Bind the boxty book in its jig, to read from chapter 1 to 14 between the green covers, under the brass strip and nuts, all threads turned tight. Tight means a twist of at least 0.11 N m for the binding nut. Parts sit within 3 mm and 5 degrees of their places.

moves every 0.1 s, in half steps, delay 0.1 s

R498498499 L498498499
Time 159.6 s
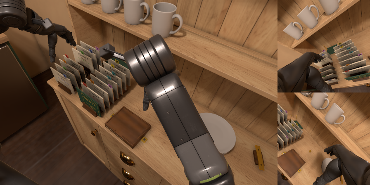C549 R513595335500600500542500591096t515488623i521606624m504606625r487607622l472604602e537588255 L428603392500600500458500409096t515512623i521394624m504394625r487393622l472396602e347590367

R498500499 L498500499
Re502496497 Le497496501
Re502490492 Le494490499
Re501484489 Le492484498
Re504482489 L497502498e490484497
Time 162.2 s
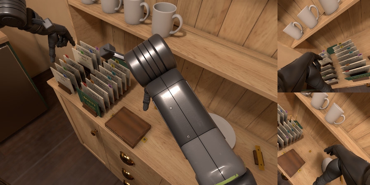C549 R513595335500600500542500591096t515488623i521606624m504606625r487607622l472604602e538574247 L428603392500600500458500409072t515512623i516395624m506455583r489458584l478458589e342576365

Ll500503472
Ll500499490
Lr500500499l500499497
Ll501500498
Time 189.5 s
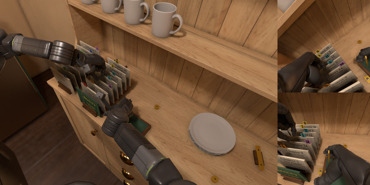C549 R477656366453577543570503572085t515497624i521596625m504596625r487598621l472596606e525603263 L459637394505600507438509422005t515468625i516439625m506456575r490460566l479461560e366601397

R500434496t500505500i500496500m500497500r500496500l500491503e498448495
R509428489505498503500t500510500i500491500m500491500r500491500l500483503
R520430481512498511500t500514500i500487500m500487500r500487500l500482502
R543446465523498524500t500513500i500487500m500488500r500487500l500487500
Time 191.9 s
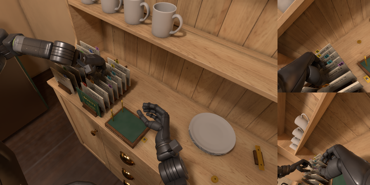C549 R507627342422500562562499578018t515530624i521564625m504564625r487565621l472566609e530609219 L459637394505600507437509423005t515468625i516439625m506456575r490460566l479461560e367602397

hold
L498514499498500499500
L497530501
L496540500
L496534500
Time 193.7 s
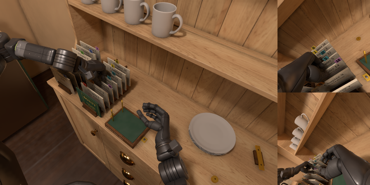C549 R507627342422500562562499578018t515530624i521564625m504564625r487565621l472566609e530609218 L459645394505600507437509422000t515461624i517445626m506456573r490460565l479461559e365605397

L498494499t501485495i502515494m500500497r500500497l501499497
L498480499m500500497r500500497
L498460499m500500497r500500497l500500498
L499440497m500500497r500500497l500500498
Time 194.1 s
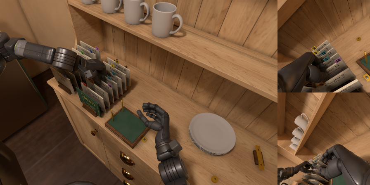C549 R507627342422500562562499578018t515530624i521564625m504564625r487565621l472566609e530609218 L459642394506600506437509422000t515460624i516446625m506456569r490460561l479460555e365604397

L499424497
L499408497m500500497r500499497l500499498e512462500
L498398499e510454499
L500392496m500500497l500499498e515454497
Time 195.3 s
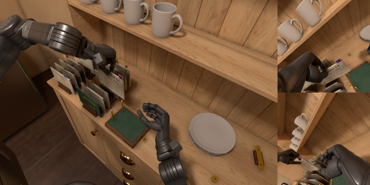C549 R507627342422500562562500578018t515530624i521564625m504564625r487565621l472566609e530609218 L477612370505600506438508422000t515460624i516446625m506455563r490457556l478459551e397585392

L552506428e570466466
L538502446e549468470
L523500467e531484481
L509498484e517496491
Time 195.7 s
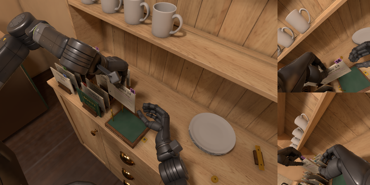C549 R507627342422500562562500578018t515530624i521564625m504564625r487565621l472566609e530609218 L487613358505600507438509422000t515460624i516446625m506455563r490457556l478459551e409580386

Le504498498
hold
hold
hold
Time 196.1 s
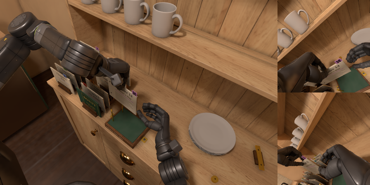C549 R507627342422500562562500578018t515530624i521564625m504564625r487565621l472566609e530609218 L487613357505600507438509422000t515460624i516446625m506455563r490457556l478459551e409579386

hold
hold
L495498502
hold
hold
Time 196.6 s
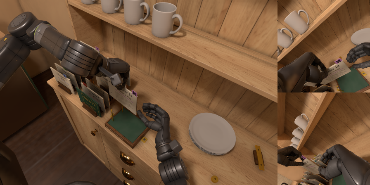C549 R507627342422500562562500578018t515530624i521564625m504564625r487565621l472566609e530609218 L487613358506600507438509422000t515460624i516446625m506455563r490457556l478459551e409580386

hold
R490496501499504502500
R482494504497508501500
R474496509497508501500 Lt503485495
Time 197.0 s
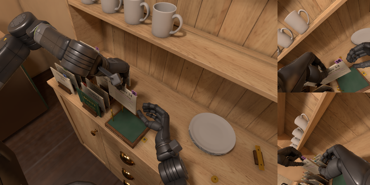C549 R506627342423500564564501577018t515530624i521564625m504564625r487565621l472566609e529612217 L487613358506600507438509422000t515460624i516446625m506455563r490457556l478459551e409580386

R471496515498506499500
R470496520
R476498518t500502501i500497500m500497500r500498500l500497500
R485498510t500504501i500495500m500495500r500495500l500495500 L497500501
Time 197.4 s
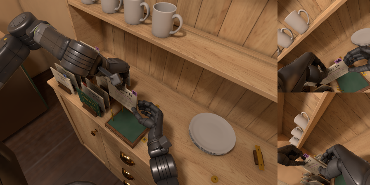C549 R501627345425501566566501575018t515530624i521564625m504564625r487565621l472566609e528622219 L487613358506600507438509422000t515460624i516446625m506455563r490457556l478459551e409580386

R491500504t500504500i500495500m500495500l500494500
R496500500t500506500i500494500m500494500r500495500l500494500 L498500499
R497502498t500506500i500495500m500494500r500495500l501494500 L498502499
R498502499i500494500m500494500r500495500l501494500
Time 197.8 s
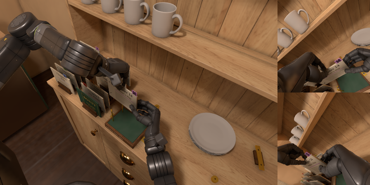C549 R500627346425501566566501575007t515535625i521558626m504557626r487559621l472559609e528624219 L487614358506600507438509422000t515460624i516446625m506455563r490457556l478459551e409580386

R498502499t500506500i500494500m500494500r500495500l500495500 L496502500
R497500501t500504498i500498499m500498499r500493500l500495500
R497502501t501510496i500497498m500498498 L497502501t502489496i502511496
R497502501t501516494i499495497m500497497r500497499 L498502499t501496499i501504499
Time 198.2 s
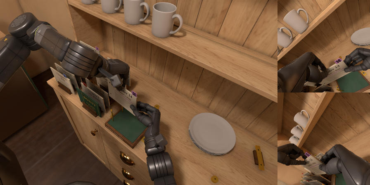C549 R500628346425501566566501575002t515537625i521554626m504554626r487552622l472553610e528624219 L487614358506600506438509422000t515460624i516446625m506455563r490457556l478459551e409580386

R498502499t501516494i499493497r501498499 L498502499t500501500i500499500
R497502498i499492497m501496498r501498499l500499500 Lt500502500
R497500498499500502500i500491497 Lt500502500i500499499
R498500499494500506500r500498499 L496482500t500502500i500498500
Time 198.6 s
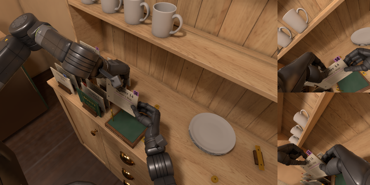C549 R500629346425500566566501575000t516539624i521555626m504554625r488552622l472551609e528624219 L487615358506600506438508422000t516462625i516444626m506455563r490457556l478459551e409581386

R500500500490500510500 L490464506t500505500i499495500m500500502r500501501l500501501
R499500497485498514500 L467462525i499495500m500499504r500501502l501502503
R499500497480498519500 L444472551m500501507r500502506l501502505
R499502497473498524500 L432492572i500499500m500501504r500501504l501501503
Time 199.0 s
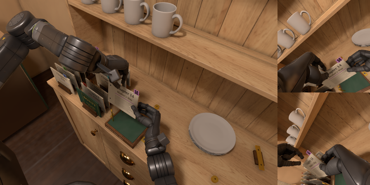C549 R500629346425499566565513575000t516539624i522555626m505553625r487551621l472551609e529616220 L483609361506600507438509422005t516467625i516439625m506455566r490458558l478460553e402579389

R498506499469498526500 L434508580m500503505l500500502e411522532
R504506498466498531500e502370533 L442518582500498500500m500501504r500502503l500500502e414526527
R507510495461498536500e490360547 L447520581e416530522
R508514493456498542500e477356561 L448522583m500500502r500501503e415532516
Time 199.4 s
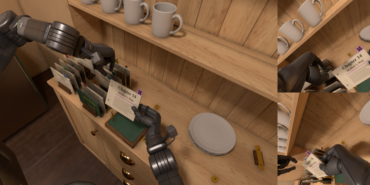C549 R501631345424498565558542569000t516539624i522555626m505553625r487551621l472551609e530591226 L470611378506600506439509422004t516468624i516439626m506457572r490460562l478461556e384585395

R509518492452498544500e467370566 L447524585t499500500m500499502l501500502
R507518492453498542500e469410558 L446522582500498500500r500499502
R507520492455496539500e481456542 L449524577
R508522493455496539500e492486530 L452520576l500500501
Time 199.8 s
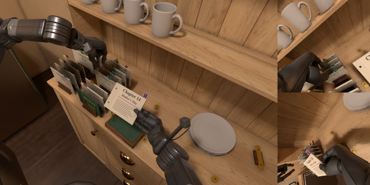C549 R503635344424496564539577551000t516539624i522555626m505553625r487551621l472551609e524573237 L460617395506600506439508421005t515468624i516439626m506456574r490460565l479461559e367591396

R509524492454498541500e499502527 L452522581
R509522492458500538500e499506530 L450522584500498500500
R507518492465500533500e501508523 L447524585
R503514495474498526500t500514495m500497499e502510522 L445524586
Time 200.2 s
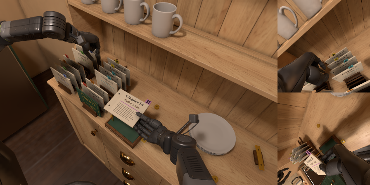C549 R505640343424495564515596524000t516539624i522555626m505553625r487551621l472551609e524573242 L450622413505600506440508420005t515468624i516439626m506456574r490460566l478461559e354596395

R500508496483498518500e502510517 L445524586
R500504496490500510500e500506512 L447524585
L447522585502498501500
R501498498 L450520580
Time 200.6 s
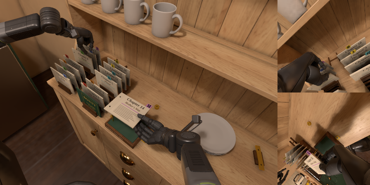C549 R505642342424494565503599512000t516539624i522555626m504553625r487551621l472551609e524574245 L439627431505600506440508420005t515468624i516439626m506456574r490460566l478461559e345600392

L457518568501498498500
L464516555501498498500
L472512546
L480506532
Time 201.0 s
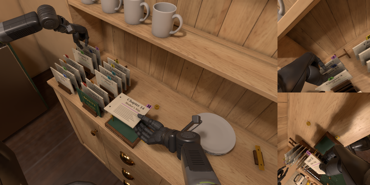C549 R505642342424494565503599513000t516539624i522555626m504553625r487551621l472551609e524574245 L430632446506600506441508420005t515468624i516439626m506456574r490460566l478461559e343602391

hold
L498496499
hold
hold
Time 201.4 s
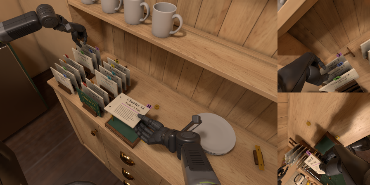C549 R505642342424494565503599513000t516539624i522555626m504553625r487551621l472551609e524574245 L428633449506600506441508420005t515468624i516439626m506456574r490460566l478461559e342602391

hold
hold
R502496497 L503496495
Rt499514495i499490496m500498499
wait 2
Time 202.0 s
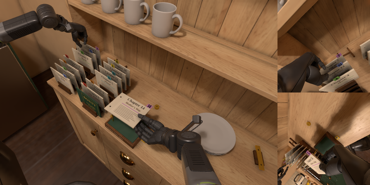C549 R505642342424494565503599513000t516538624i522554625m504553625r487551621l472551609e524574245 L429632449505600507441509420005t515468624i516439626m506456574r490460566l478461559e342602391

R498502495501502498500 L500512496
R498504495500504496500 L500526496
R498504496498504495500 L500534496
R498504496498504495500 L499532497
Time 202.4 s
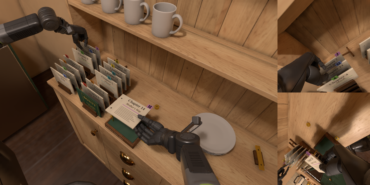C549 R505643342425496566506599512000t515538625i522554625m504553625r487551621l472551609e524573244 L429637448505600506441508420005t515468624i516439626m506456574r490460566l478461559e342603391

R498510496 L501520498
R500514496501502498500 Lt500497500i500503500
R500516496 Lt500495500i500505500
R499516497 Lt500495500i500505500
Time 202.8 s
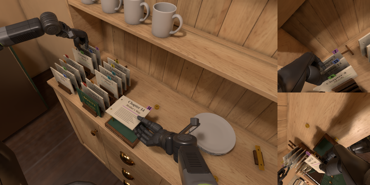C549 R505646342426498567508599512000t515538625i522554625m504553625r487551621l472551609e524574244 L429640448505600506441508420002t515465625i516441626m506456574r490460566l478461559e342604391

R499516497e507518499 Lt500495500i501506500
R499514497 Lt500495500i501506500
R499508497 Lt500495500
Lt501495498i501506498m500500499
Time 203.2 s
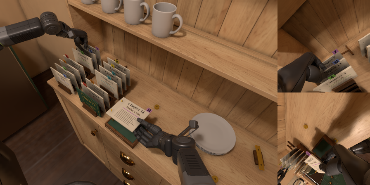C549 R505649342426498567508599512000t515538625i522554625m504553625r487551621l472551609e526577244 L429640448506600507441509420000t515462625i516445627m506456574r490460566l478461559e342603391

Lt501490496i502511495m500500497r500499498l501500498
Lt502485494i503515493r500500497
R499500497 Li502514494m500500497l501499497
R500510496503500499500 Li502515494m500500497r500500497
